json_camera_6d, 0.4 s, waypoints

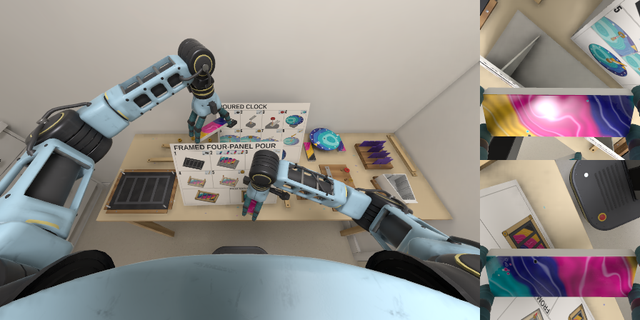R 60 137 579, 0 54 84, -42 76 -49, 112, tips 19 -65 131, 19 68 130, -19 67 130, -19 -66 130. L -101 -114 557, 0 54 84, 76 -55 35, 112, tips 19 65 131, 19 -68 130, -19 -68 130, -19 66 131. Base. Head 0 57. Camera 728, 0 -54 -84
{"right": {"position": [0.060, 0.137, 0.579], "rotation": [0.907, 0.355, -0.229, -0.422, 0.764, -0.488], "gripper": 0.112, "thumb": [0.019, -0.065, 0.131], "index": [0.019, 0.068, 0.130], "middle": [-0.019, 0.067, 0.130], "ring": [-0.019, -0.066, 0.130]}, "left": {"position": [-0.101, -0.114, 0.557], "rotation": [-0.652, -0.639, 0.408, 0.758, -0.548, 0.353], "gripper": 0.112, "thumb": [0.019, 0.065, 0.131], "index": [0.019, -0.068, 0.130], "middle": [-0.019, -0.068, 0.130], "ring": [-0.019, 0.066, 0.131]}, "base": [0.000, 0.000, 0.000], "head": [0.001, 1.001]}

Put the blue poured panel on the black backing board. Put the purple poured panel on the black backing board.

{"right": {"position": [0.058, 0.138, 0.578], "rotation": [0.907, 0.354, -0.229, -0.422, 0.765, -0.487], "gripper": 0.102, "thumb": [0.019, -0.051, 0.134], "index": [0.019, 0.049, 0.135], "middle": [-0.019, 0.049, 0.135], "ring": [-0.019, -0.052, 0.135]}, "left": {"position": [-0.102, -0.113, 0.556], "rotation": [-0.652, -0.638, 0.409, 0.758, -0.549, 0.352], "gripper": 0.102, "thumb": [0.019, 0.051, 0.134], "index": [0.019, -0.049, 0.135], "middle": [-0.019, -0.049, 0.135], "ring": [-0.019, 0.054, 0.135]}, "base": [0.000, 0.108, 0.002], "head": [0.004, 1.000]}
